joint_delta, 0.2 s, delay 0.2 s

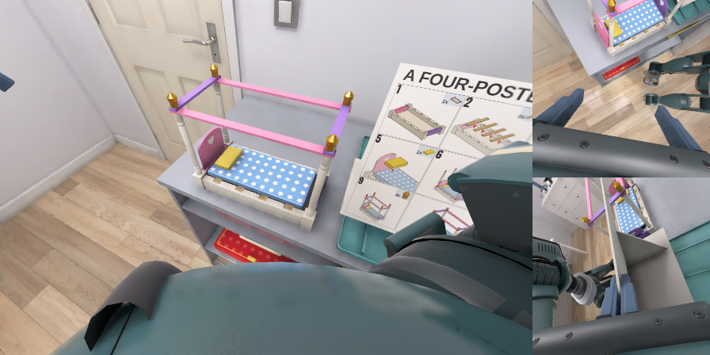R joints 90 126 -68 90 -36 113 -40, 158 -524 329, 31 70 -65, 54 -69 -49, 3. L joints 113 45 -88 82 -55 93 130, 487 179 353, -3 -44 -90, -100 7 0, 110. Torso joints 389. Base. Head -27 49. Camera 98 -35 493, 58 -29 -76, -45 -89 0

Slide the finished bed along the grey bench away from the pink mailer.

R481454504454497522469498 L499501500501500499500500 B522519463 E501500
